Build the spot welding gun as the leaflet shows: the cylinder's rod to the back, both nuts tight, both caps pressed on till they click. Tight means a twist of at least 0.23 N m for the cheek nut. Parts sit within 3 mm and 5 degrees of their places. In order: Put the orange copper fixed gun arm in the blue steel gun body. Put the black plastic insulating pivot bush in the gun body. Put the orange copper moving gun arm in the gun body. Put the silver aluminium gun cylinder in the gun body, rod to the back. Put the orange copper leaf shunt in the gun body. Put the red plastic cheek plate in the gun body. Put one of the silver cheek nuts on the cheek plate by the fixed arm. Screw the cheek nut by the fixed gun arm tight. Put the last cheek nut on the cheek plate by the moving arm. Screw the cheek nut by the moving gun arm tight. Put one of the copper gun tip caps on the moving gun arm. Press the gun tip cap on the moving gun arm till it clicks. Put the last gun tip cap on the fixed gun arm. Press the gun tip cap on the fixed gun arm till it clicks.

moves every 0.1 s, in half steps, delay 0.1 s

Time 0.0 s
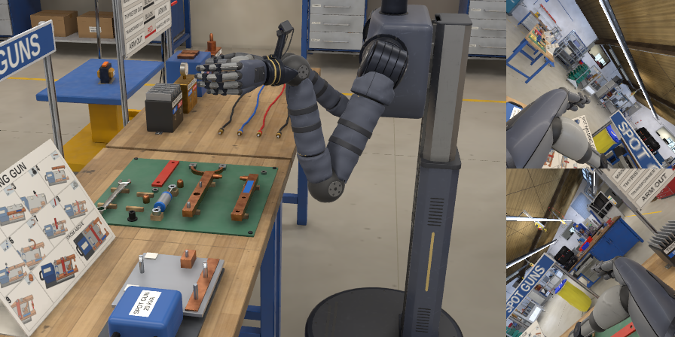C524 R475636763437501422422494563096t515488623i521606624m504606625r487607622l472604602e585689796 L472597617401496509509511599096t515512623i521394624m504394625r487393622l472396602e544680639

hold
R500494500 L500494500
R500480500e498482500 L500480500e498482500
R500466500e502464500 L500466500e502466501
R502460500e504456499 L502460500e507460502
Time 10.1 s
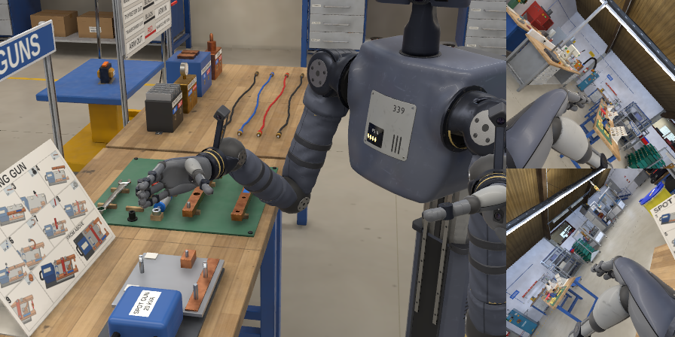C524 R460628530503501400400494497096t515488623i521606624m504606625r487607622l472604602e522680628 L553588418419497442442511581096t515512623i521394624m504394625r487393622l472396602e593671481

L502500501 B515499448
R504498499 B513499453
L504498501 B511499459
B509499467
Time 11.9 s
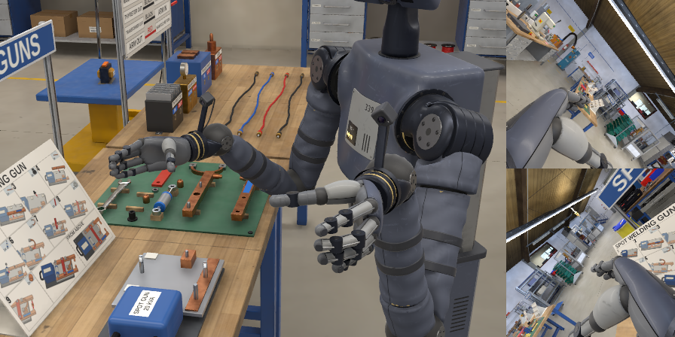C524 R445628553483501401402494517096t515488623i521606624m504606625r487607622l472604602e525680636 L514588424409496459459511591096t515512623i521394624m504394625r487393622l472396602e566671479

R500464553507502511500t500512501i500487501m500488500r500488500
R501452574510502514500t500512500i500489500m500488500r500488500l501490504
R503444588514502517500t500512500i500489500m500488500r500488500l501490503
R502442592516502517500t500513500i500489500m500488500r500488500l501491502
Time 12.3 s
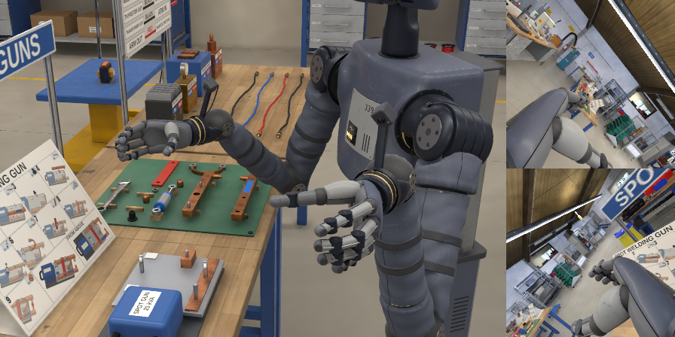C524 R445621563482506402403486517076t515501624i521591626m504593625r488593622l472595607e521677647 L514588424409496459459511591096t515512623i521394624m504394625r487393622l472396602e566671479

R498442595516502517500t500507500i500494500r500493500
R496446596518502516500t500509500i500497500m500498500r500495500l500495500
R497452597522504513500t500501500i500497500m500497500r500497500l500497500
R499456599524504513500t500503500i500496500m500496500r500496500l499495500
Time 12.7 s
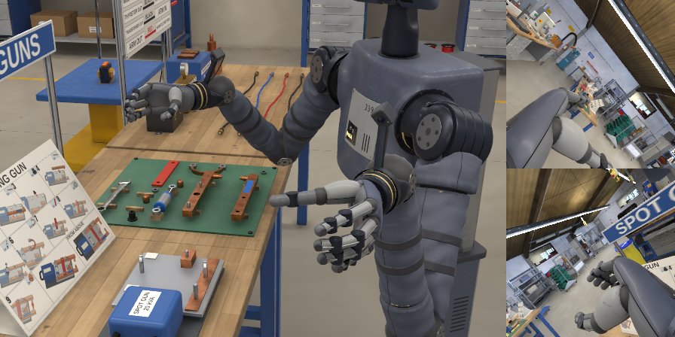C524 R445608587478518404406470516052t515515624i521581626m504582625r488581622l473584609e518660676 L514588424409496460459511591096t515512623i521394624m504394625r487393622l472396602e566671479

R507468599525504510500t501509499i500494499
R516482599527504508500t500502500i500498500l500498500
R525498597530506505500t500508499i500495499m500497499
R531512595530506503500t499496500i500501500m500499500
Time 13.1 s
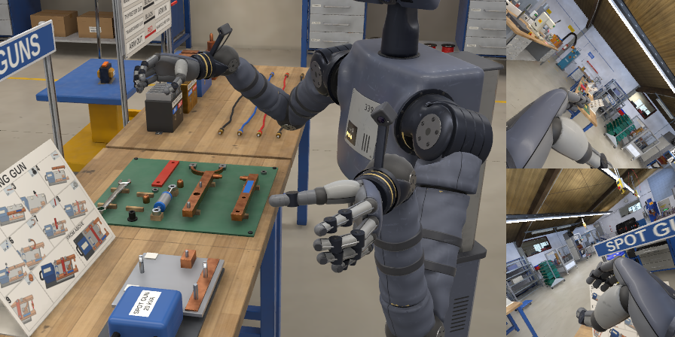C524 R447603609474535410409461512043t516520624i521577625m504578625r488578622l472580609e530647692 L514588425409496460459511591096t515512623i521394624m504394625r487393622l472396602e566671479

R535530592529506499500i500501500
R536544588528508497500
R539556583528508495500m500501500
R540562579527508493500
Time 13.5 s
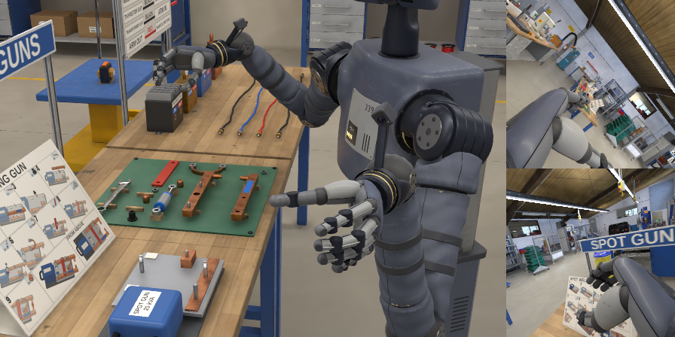C524 R455610629469553421409459508045t515517624i521577625m504577625r488578622l473580609e545651691 L514588424409496459459511591096t515512623i521394624m504394625r487393622l472396602e566671479

R541568575525508492500
R544572570524508490500
R546576565522510489500
R549576558520510489500
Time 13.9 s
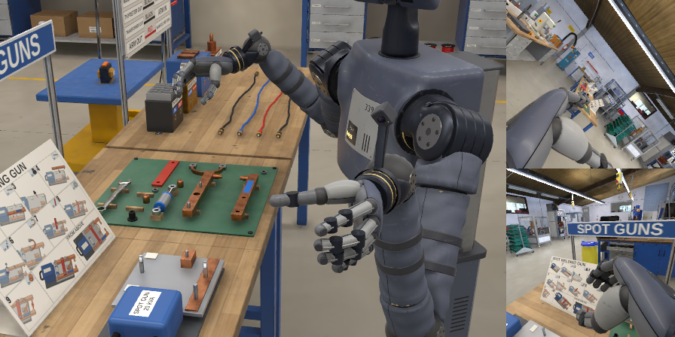C524 R464625645468568434407463507046t515516624i521577625m504577625r488578622l473580609e562656685 L514588424409496459459511591096t515512623i521394624m504394625r487393622l472396602e566671479

R550578556520508487500
R550578554520508487500
R546580553520508487500
R543582551518508488500
